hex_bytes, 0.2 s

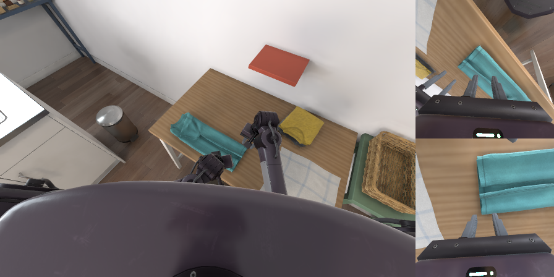R 196 641 308, -6 100 4, -83 -7 56, 34. L 63 623 218, 26 87 41, -95 31 -7, 30. Base. Camera 728, 0 88 47, 100 0 0

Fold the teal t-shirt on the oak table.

800800800800800800B048AB67C871810836B75B91800800800
